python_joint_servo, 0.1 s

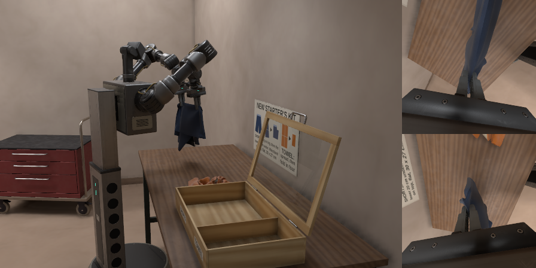R joints 133 15 -106 116 -69 27 102, 452 -96 396, 14 0 -99, -99 1 -14, 5. L joints 132 15 -105 116 -70 27 102, 452 94 396, 14 0 -99, -99 0 -14, 7. Torso joints 792. Base. Camera -735 -1958 717, 53 82 -22, 84 -55 -1
right.servo_j([2.315, 0.258, -1.856, 2.027, -1.196, 0.472, 1.780])
right.gripper.move(0.005)
left.servo_j([2.305, 0.255, -1.840, 2.023, -1.215, 0.470, 1.773])
left.gripper.move(0.007)
torso.move(0.792)
base.move(0.000, 0.000, 0.000)

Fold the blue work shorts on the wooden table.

right.servo_j([2.316, 0.259, -1.856, 2.026, -1.195, 0.474, 1.771])
right.gripper.move(0.007)
left.servo_j([2.307, 0.260, -1.839, 2.028, -1.215, 0.470, 1.773])
left.gripper.move(0.004)
